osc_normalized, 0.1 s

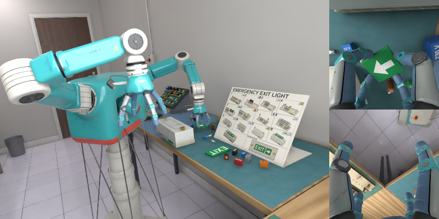R 383 -395 311, 0 1 -100, 64 77 1, 126, tips 0 -73 123, 72 0 123, 0 72 123, -72 0 123. L 424 245 62, 0 0 -100, -100 10 0, 52, tips 0 31 123, 33 0 123, 0 -35 123, -33 0 123. Base. Camera 662 -962 486, -34 91 -25, 94 32 -11

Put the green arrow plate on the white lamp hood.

[0.000, 0.000, 0.000, 0.000, 0.000, 0.000, -1.00, 0.000, 0.000, 0.000, 0.000, 0.000, 0.000, 0.000, 0.000, 0.000, 0.000, 0.000, 0.000, -0.009, -0.137, 0.087, 0.006, -0.002, -0.148, 0.41, 0.000, 0.000, 0.000, 0.000, 0.000, 0.000, 0.000, 0.000, 0.000, 0.000, 0.000, 0.000, 0.000, 0.000, 0.000]
